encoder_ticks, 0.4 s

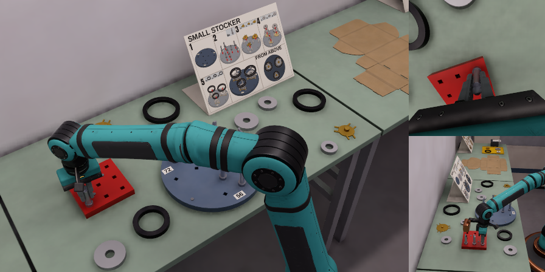R joints -55 12 95 0 73 40, 467 583 866, 0 0 -100, -26 97 0, 15. Camera -428 429 1899, 70 -16 -69, -24 -97 -2
1420,2187,3128,2048,2876,2506,15

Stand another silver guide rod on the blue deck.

1422,2175,3087,2048,2930,2507,0
